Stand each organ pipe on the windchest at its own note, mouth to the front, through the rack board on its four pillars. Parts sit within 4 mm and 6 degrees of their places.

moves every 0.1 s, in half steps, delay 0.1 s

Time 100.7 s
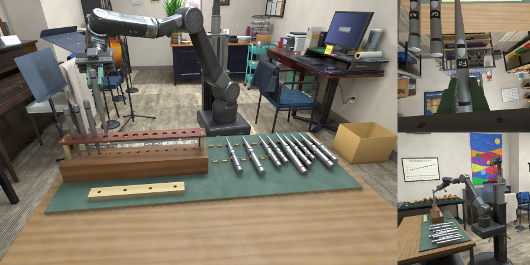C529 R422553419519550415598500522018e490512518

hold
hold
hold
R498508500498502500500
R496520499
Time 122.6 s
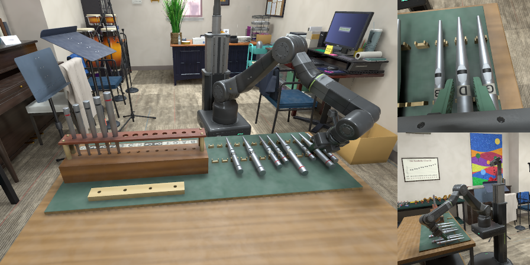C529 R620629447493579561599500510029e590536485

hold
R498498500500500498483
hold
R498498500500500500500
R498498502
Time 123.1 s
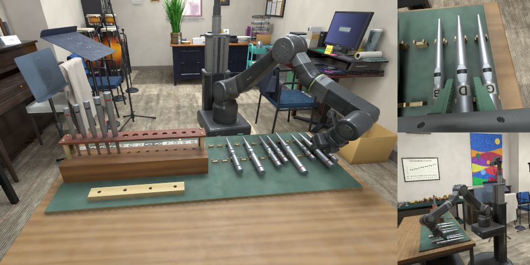C529 R620630447494579561599500510029e590536485

hold
hold
R498496500
R498482500
R494464501
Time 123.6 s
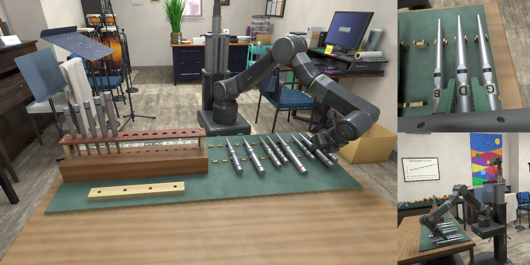C529 R620629447494579561599500510021e590536485

R480450498494504499500
R461446495490506499500
R438446492484510498500
R420448488478514499500
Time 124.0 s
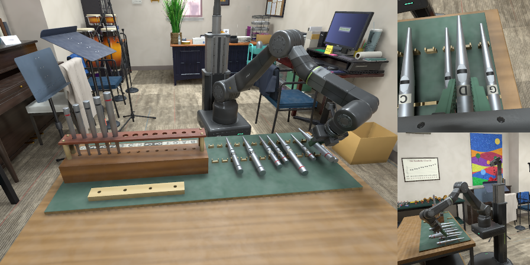C529 R616621446495581558600500508021e585530488

R409446485474516499500
R405444486474516501500
R405444486472516501500
R405444484472516503500
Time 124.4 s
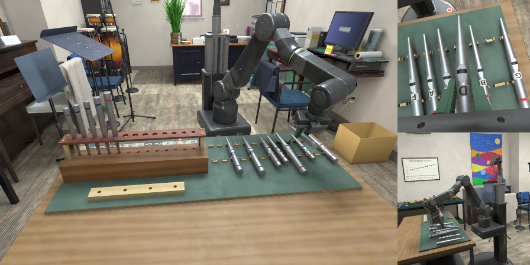C529 R598610443502590544600500497021e571515497

R405444484472516503500
R405444484474516503500
R404444486474516505500
R404444486473516507500
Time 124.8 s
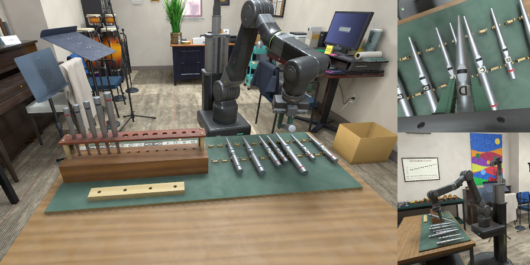C529 R578598439505597524599499485021e558505509

R404444486473518507500
R403442484475518507500
R403442484475516509500
R404442486475516509500
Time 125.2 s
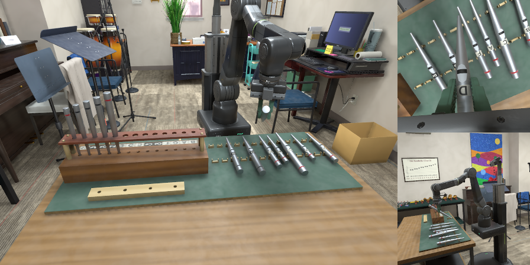C529 R557586436502600505596499472021e548499521

R404442486473516509500
R401442484473516511500
R402444486475516513500
R400446486475518513500
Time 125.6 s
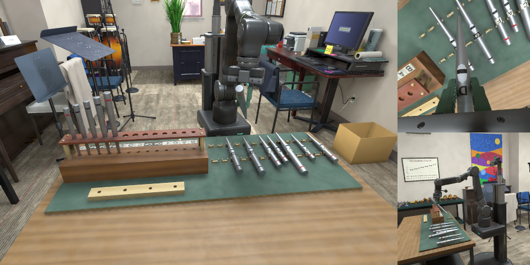C529 R536574432495599486592499461021e542496531

R395454485475518513500
R391464485475516513500
R389476486476516515500
R388486488476518517500
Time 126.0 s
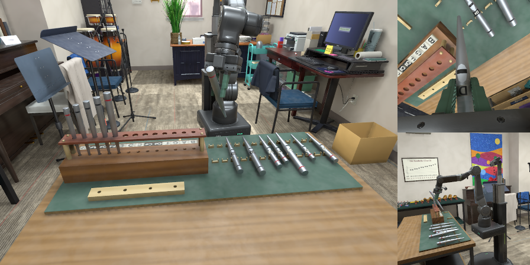C529 R514564429483594470586499450021e539494536

R386492488478518517500
R384496488478516517500
R384496488478516519500
R386496490478518519500
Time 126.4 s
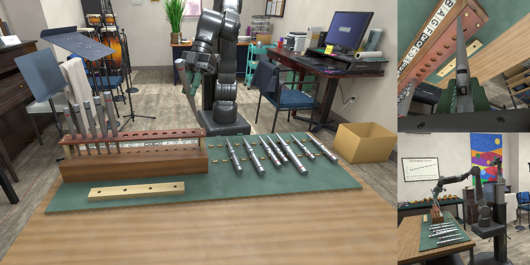C529 R489562426469585458580499439021e536494536

R386496490480518519500
R386498490480516519500
R386498490480516521500
R390498491482516520500
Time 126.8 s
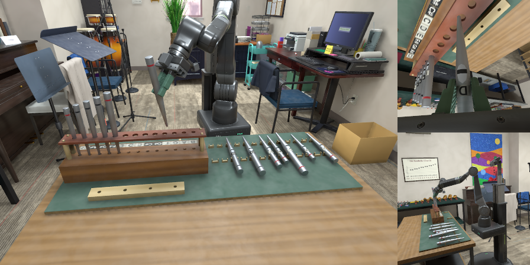C529 R464562424453573451571500430021e532495532

R402502492486512516500
R416506492491508509500
R437508494495504505500
R455508496
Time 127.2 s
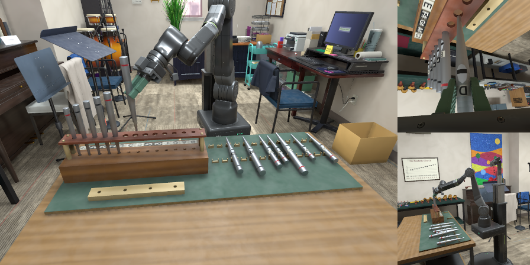C529 R443562422441563449565500424021e525498525

R480504498
R494500501
hold
hold
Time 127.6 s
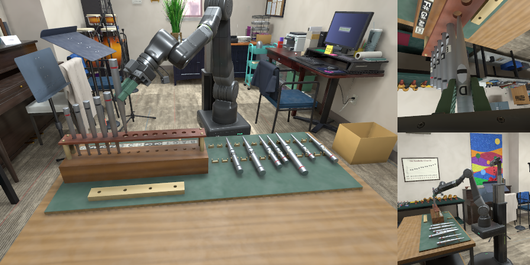C529 R437563421440562449565499424021e522499522

hold
hold
R504498501
R508498503
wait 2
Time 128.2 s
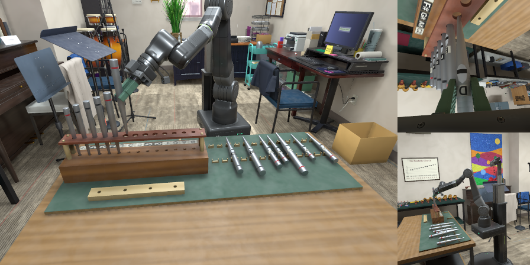C529 R437564421440562449565499424021e522499522

hold
R496506500500500502500
R490518499
R492534501
R498544502
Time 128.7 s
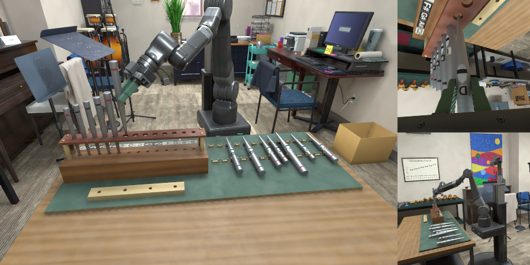C529 R436566421440562449565500424021e522500521

R502550502
R502548502
R502542502
R502536504
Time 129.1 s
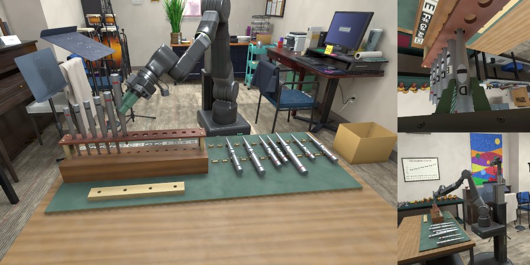C529 R436576421440561449565500424021e519501518

R502530504
R502522502
R502518502
R502514502
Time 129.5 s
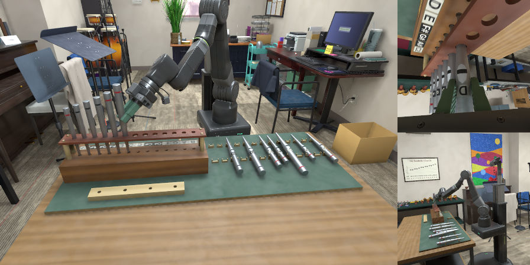C529 R436583421440562449564500424021e517502516

hold
hold
R500500502
hold
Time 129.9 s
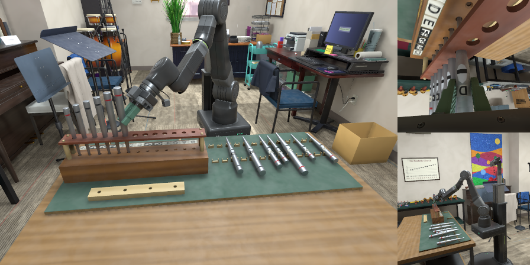C529 R436585421440561449565500424021e516503515

R500500502500502502510
hold
R500500502500500500500
hold
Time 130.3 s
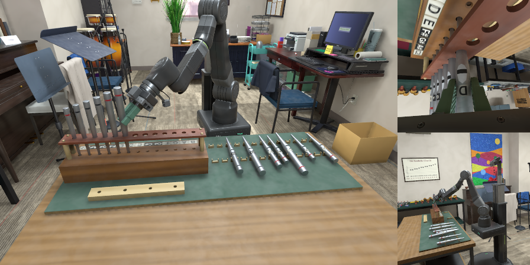C529 R436585421439561449564500423028e516503515

R504496503
R516494512
R527492523
R542488533
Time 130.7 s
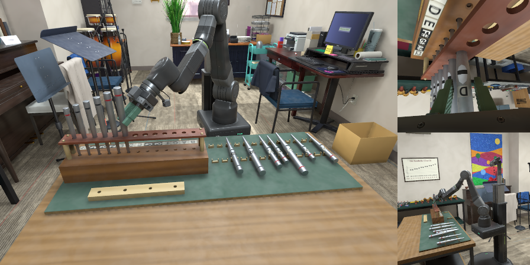C529 R437585422440561449564500423031e517502516

R555488539502498498500
R568494532507494493500
R579504518513488488519
R594512510516484482500
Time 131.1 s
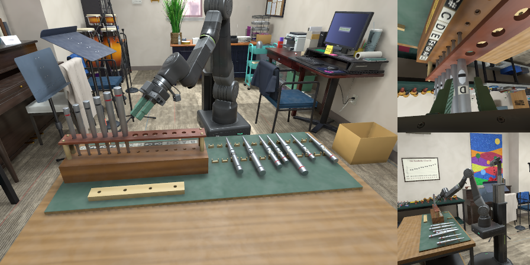C529 R448583429442563449566500425031e523498524

R608514511520482479500
R616514512524478479500
R618514511526478479500
R616512512526478479500
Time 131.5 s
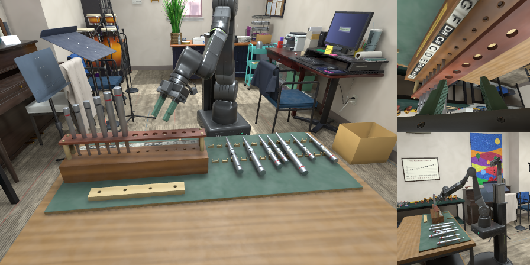C529 R469586431457577452575501434050e531496530

R616512512526478479500
R614512512526480481500
R615512514528480482500
R615512514528478484500
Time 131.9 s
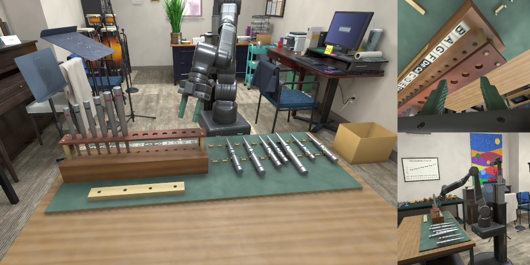C529 R494589434476590463584500446050e535495533

R613512514528478484500
R612516512531478486500
R610518512531480486500
R610522510531480488500
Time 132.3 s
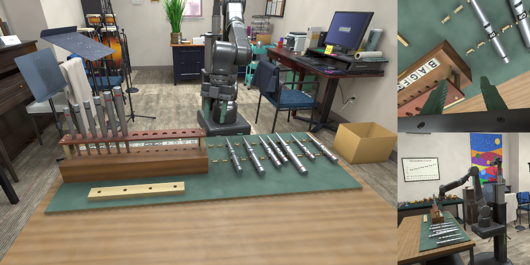C529 R518592436490597480592501461050e539495531

R608524511531478488482
R608526511531478490500
R606526511529480492500
R606526511529480492500
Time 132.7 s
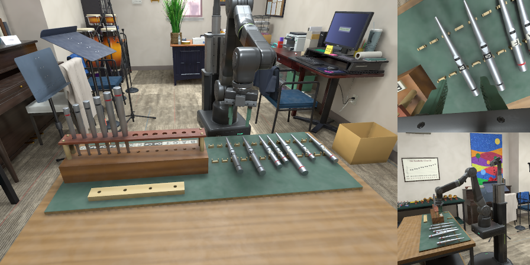C529 R541597439500600501597501476049e544498522

R604524509532480494500
R604524509532480496500
R604524511532480496500
R602524511530480498500
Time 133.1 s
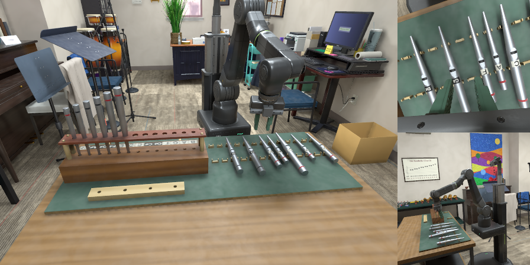C529 R563602441501597523600501491032e553504510

R598522510530480498500
R586520509526482499500
R570516509522486499500
R549510508516490500500
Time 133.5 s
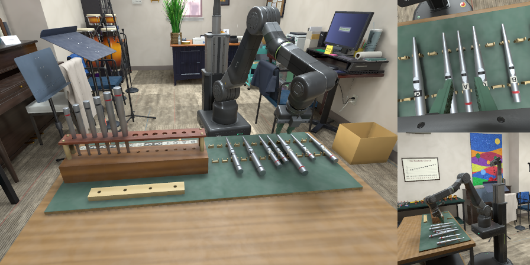C529 R584607443497590543600501506032e565513498

R531506504510494501500
R514502502
R504500501502500500500
hold
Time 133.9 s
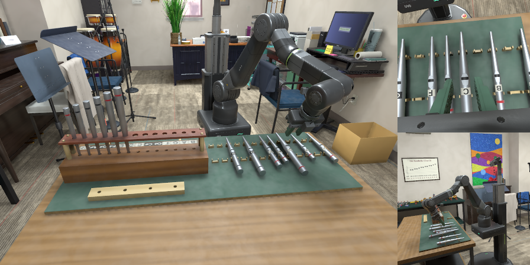C529 R592609444494586551599500511032e571517494

hold
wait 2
R496498500
R494498501
hold
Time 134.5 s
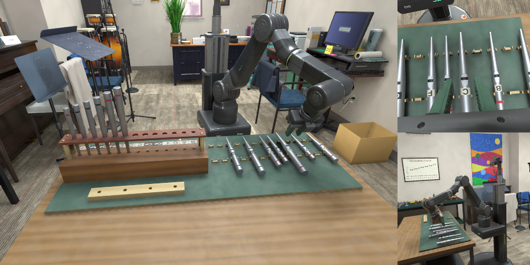C529 R592609444494586551599500511032e571518494

hold
hold
R500514502
R500532502
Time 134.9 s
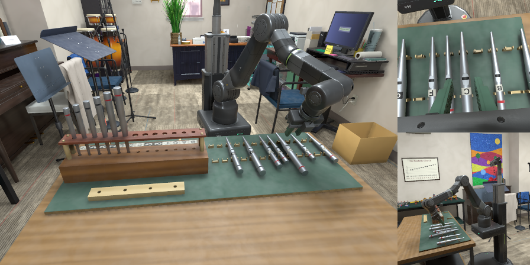C529 R592609444494586551599500511032e571518494

R500550500
R500562500
R500562502
R500552502
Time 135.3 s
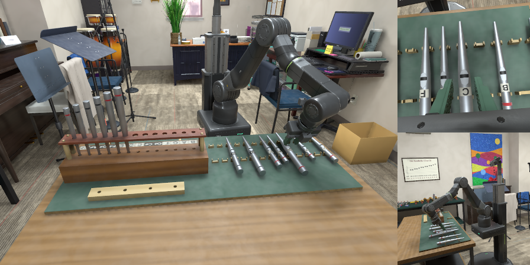C529 R592621444494586551599500511032e573521490

R498540502498500498500
R498530500
R498516500
hold
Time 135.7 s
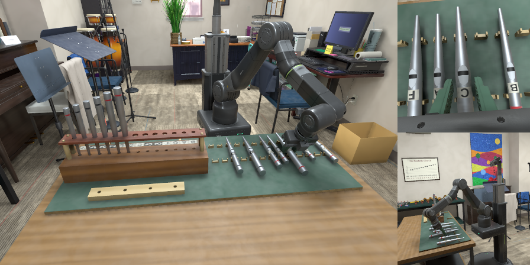C529 R592629443495586551599500511032e574524487

hold
R498498502500500500481
hold
hold
hold
